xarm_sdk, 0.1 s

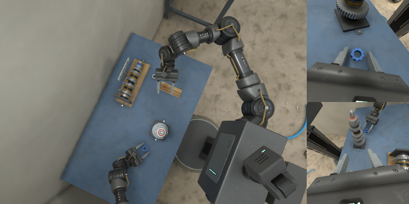R 478 -188 280, -26 72 -64, 94 34 0, 58. L 449 165 17, -42 -64 -64, -84 54 1, 56. Camera 467 -16 1231, 5 -10 -99, -91 -41 0
right.set_servo_cartesian([478.2, -187.5, 280.3, -180.0, -50.0, 109.9])
right.set_gripper_position(449)
left.set_servo_cartesian([449.2, 165.1, 17.4, 179.5, -49.9, -122.4])
left.set_gripper_position(434)

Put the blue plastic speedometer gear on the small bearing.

right.set_servo_cartesian([478.4, -187.5, 280.1, -179.8, -50.1, 109.9])
left.set_servo_cartesian([449.4, 165.1, 17.3, 179.5, -49.9, -122.3])
left.set_gripper_position(187)
